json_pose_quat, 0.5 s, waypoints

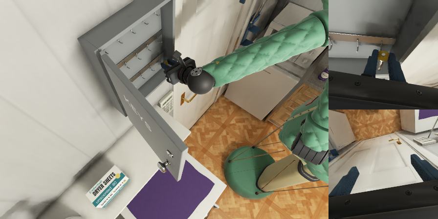R 635 73 495, 0 0 -100, 0 100 0, 110. L 731 467 356, 89 -19 -42, -21 -98 1, 22. Camera 369 852 955, 34 -33 -88, -74 -67 -4
{"right": {"position": [0.635, 0.073, 0.495], "rotation": [0.000, 0.000, -1.000, 0.001], "gripper": 0.110}, "left": {"position": [0.731, 0.467, 0.356], "rotation": [0.058, 0.840, -0.085, 0.533], "gripper": 0.022}}

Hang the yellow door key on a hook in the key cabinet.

{"right": {"position": [0.639, 0.074, 0.494]}, "left": {"position": [0.744, 0.468, 0.344], "rotation": [0.059, 0.838, -0.085, 0.536], "gripper": 0.016}}
